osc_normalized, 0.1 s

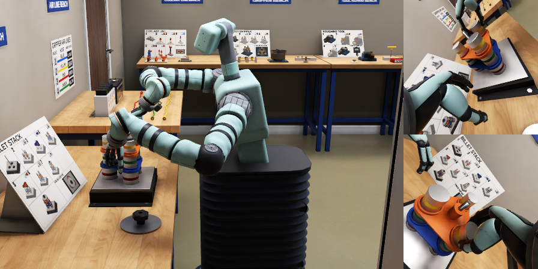R 447 104 201, 1 -3 -100, 100 6 0, 33, tips 13 16 104, 18 62 105, 3 62 105. L 478 334 162, 0 0 -100, -55 84 0, 58, tips 12 -4 105, 18 -74 105, 3 -74 105. Base. Camera 225 1801 707, -2 -96 -28, -100 2 0

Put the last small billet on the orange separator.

[0.000, 0.000, 0.000, 0.000, 0.000, 0.000, 0.54, -0.003, -0.033, 0.010, 0.002, 0.024, 0.006, -0.001, 0.016, 0.004, -0.058, 0.063, -0.025, 0.000, 0.001, 0.062, -0.52, 0.000, 0.010, 0.000, 0.000, -0.010, 0.000, 0.000, 0.000, 0.000, 0.000, 0.000, 0.000]
